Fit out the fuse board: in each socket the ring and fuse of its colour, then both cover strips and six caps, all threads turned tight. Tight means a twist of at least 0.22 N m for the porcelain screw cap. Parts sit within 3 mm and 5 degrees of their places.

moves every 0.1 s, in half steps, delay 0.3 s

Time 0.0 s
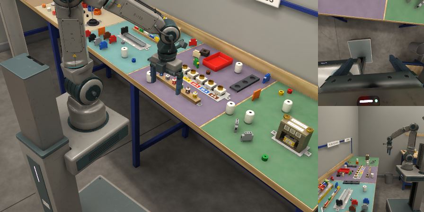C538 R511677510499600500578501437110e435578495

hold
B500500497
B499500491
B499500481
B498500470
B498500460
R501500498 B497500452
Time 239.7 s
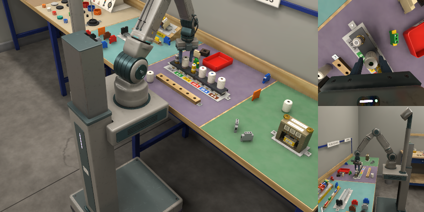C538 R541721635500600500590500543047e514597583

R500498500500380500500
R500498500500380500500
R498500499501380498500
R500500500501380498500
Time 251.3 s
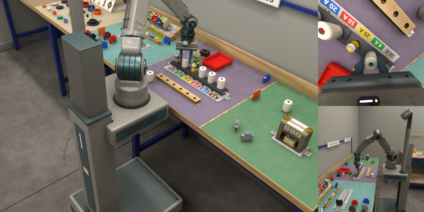C538 R541722635500600500401500511036e485603605

hold
hold
R500494500
R500470500500492500500
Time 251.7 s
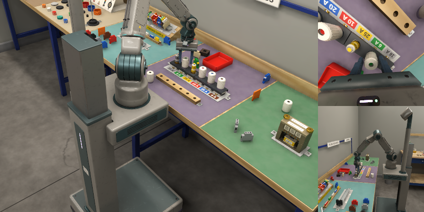C538 R541722635500600500401500512047e485603605

R505446495500478500500
R539446472500458500500
R576462445500440500500
R599482428500432500500
R605494424500430500500
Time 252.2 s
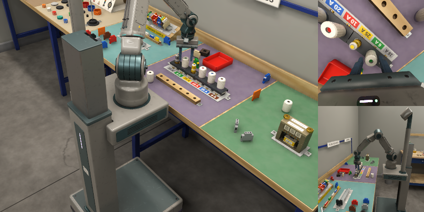C538 R542715634500600500400500500047e486598599

R605498422498428499500
R607500422498428499500e577510472
R607500422500430500500e577514470
R607500422500430500500
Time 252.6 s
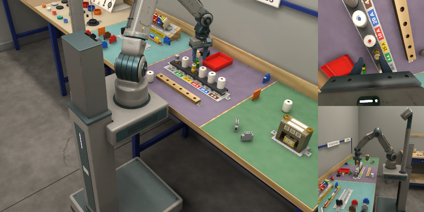C538 R566711617500600500416500446047e503597592

R608500420501430498500
R605500422501430498500
R605500422498428499500
R605500422498428499500
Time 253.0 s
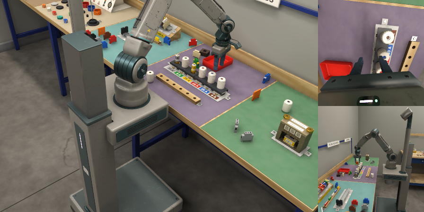C538 R586711602500600500448500415047e520601584

R605502422500430500500
R605500422501430498500
R607500422501430498500
R607500422501430498500
